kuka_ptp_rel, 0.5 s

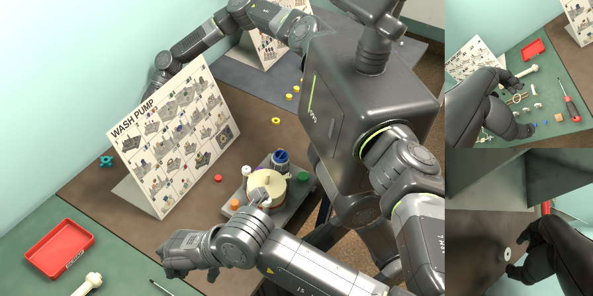R joints 41 74 -75 74 157 -38 -148, 449 -461 853, 59 -4 -81, 12 99 4, 24, tips 15 20 125, 15 75 125, 6 43 74, -10 40 66, -21 39 60. L joints 111 72 -101 118 96 -58 6, 421 249 1143, 1 0 -100, -77 64 0, 62, tips 15 -8 124, 24 -85 125, 7 -85 125, -10 -41 66, -22 -39 60. Torso joints 386. Base. Camera 480 687 1927, -18 -67 -72, -97 25 1

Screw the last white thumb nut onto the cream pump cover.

R: PTP_REL {A1 -6.40, A2 -2.26, A3 7.64, A4 -2.28, A5 -3.26, A6 -0.98, A7 0.46}
R: GRIP(19.3)
R: SET_thumb({thumb_x 0.2, thumb_y 2.0, thumb_z 0.3})
R: SET_index({index_x 0.1, index_y -3.2, index_z 0.1})
R: SET_middle({middle_x 0.0, middle_y 1.0, middle_z 0.8})
R: SET_ring({ring_x 0.0, ring_y -0.1, ring_z -1.3})
R: SET_little({little_x -0.5, little_y 0.7, little_z -0.5})
L: GRIP(62.4)
